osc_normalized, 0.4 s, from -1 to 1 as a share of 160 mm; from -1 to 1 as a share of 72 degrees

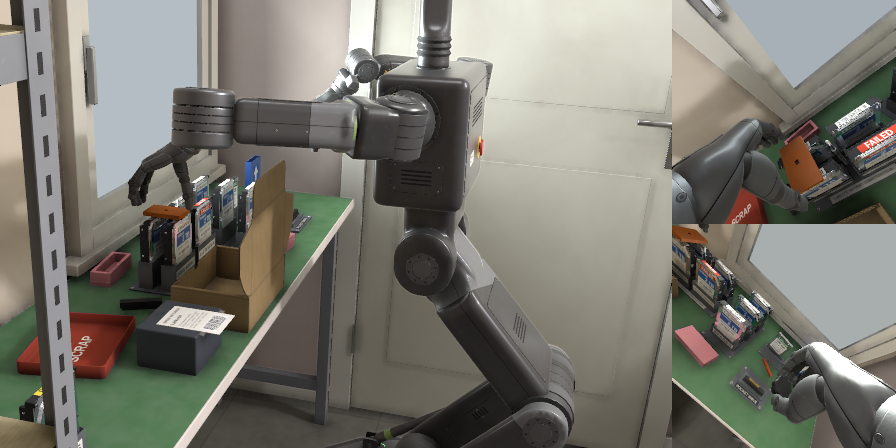R 345 -346 991, 0 0 -100, 97 24 0, 26, tips 15 28 124, 21 68 125, 4 69 126, -13 64 122, -27 66 110. L 510 136 948, 0 0 -100, -100 -7 0, 90, tips 15 5 125, 21 -100 125, 4 -99 125, -12 -100 122, -28 -100 105. Base. Camera -247 1502 1452, 26 -91 -33, -96 -29 5

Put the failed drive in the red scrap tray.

[0.000, 0.000, 0.000, 0.000, 0.000, 0.000, 0.78, 0.000, 0.000, 0.000, 0.000, 0.000, 0.000, 0.000, 0.000, 0.000, 0.000, 0.000, 0.000, 0.000, 0.000, 0.000, -0.006, -0.082, -0.009, 0.000, 0.000, 0.000, -0.47, 0.000, -0.058, 0.000, 0.000, 0.069, 0.000, 0.000, 0.069, 0.000, 0.000, 0.073, 0.000, 0.000, 0.057, 0.027, 0.000, 0.000, 0.000]
